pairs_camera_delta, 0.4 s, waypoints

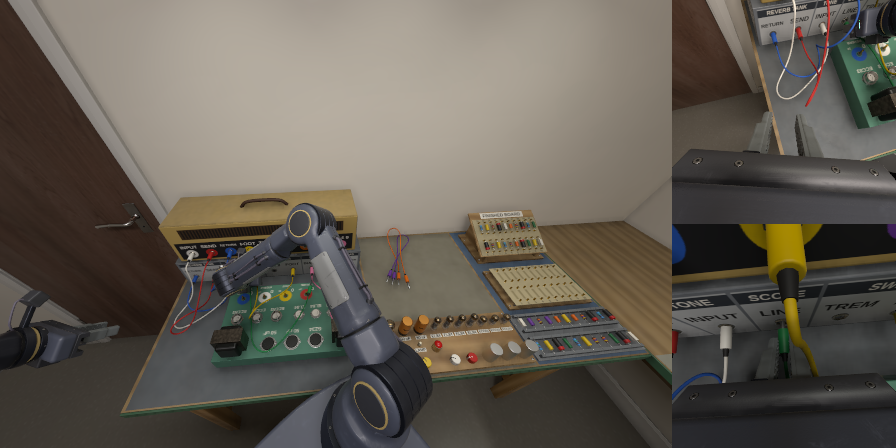R -314 205 847, -6 20 98, 100 -6 7, 12. L -564 258 549, 15 22 96, 97 16 -18, 28. Base. Head -40 41. Camera 760, 0 -75 -66

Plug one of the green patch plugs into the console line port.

R: position x=-1 y=-9 z=+9 rotation rx=+0.3 ry=-0.1 rz=+0.0 grip=-12 | L: position x=+0 y=+0 z=+0
